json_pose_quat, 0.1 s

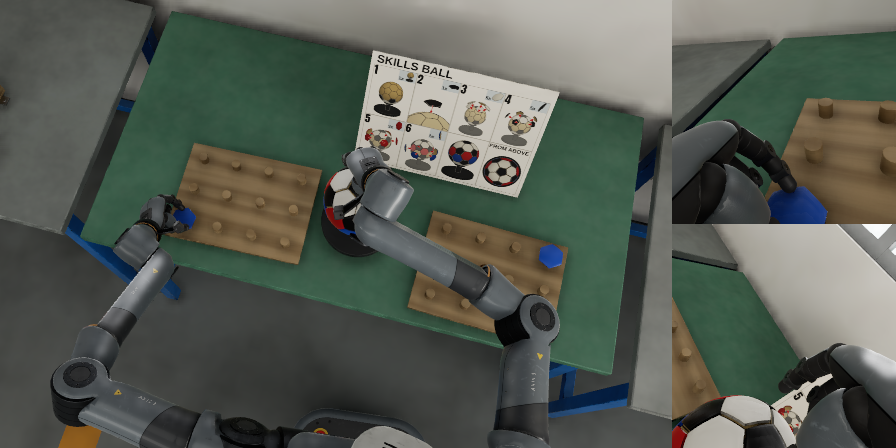R 630 94 1069, 3 -1 -100, 91 41 2, 61, tips 17 -6 123, 28 98 125, 6 44 75, -13 40 67. L 580 510 827, 18 -37 -91, -84 -54 5, 20, tips 17 -21 124, 26 -71 125, 6 -45 63, -14 -43 56. Base. Camera 103 66 2334, 32 5 -95, 14 -99 0
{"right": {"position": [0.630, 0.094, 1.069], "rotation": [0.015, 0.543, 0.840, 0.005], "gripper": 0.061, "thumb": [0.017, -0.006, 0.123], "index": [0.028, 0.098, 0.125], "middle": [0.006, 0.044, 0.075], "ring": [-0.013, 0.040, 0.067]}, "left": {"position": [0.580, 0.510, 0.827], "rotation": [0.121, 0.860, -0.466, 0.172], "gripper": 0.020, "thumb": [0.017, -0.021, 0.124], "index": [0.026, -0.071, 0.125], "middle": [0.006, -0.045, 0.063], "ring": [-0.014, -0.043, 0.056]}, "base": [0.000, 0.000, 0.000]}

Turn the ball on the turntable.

{"right": {"position": [0.630, 0.095, 1.056], "rotation": [0.002, 0.554, 0.833, 0.000], "thumb": [0.017, -0.007, 0.123], "index": [0.029, 0.098, 0.125], "ring": [-0.013, 0.041, 0.066]}, "left": {"position": [0.580, 0.510, 0.825], "rotation": [0.121, 0.860, -0.466, 0.171], "gripper": 0.005, "thumb": [0.017, -0.030, 0.122], "index": [0.025, -0.063, 0.123], "ring": [-0.013, -0.042, 0.057]}}
